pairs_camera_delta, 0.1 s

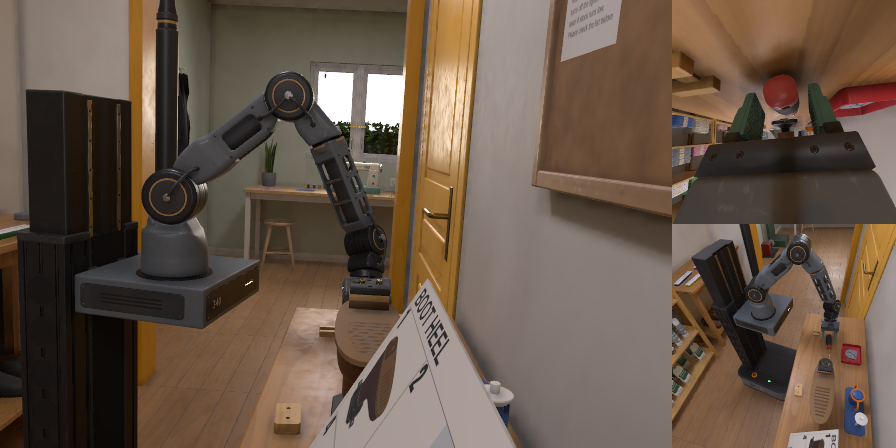R 62 214 1086, -1 93 -37, 100 4 7, 55. Base. Camera 390, 5 -99 -14

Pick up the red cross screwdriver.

position x=+0 y=+7 z=+1 rotation rx=+0.1 ry=+0.0 rz=-0.1 | base forward=+0 left=+0 turn_left=+0.0
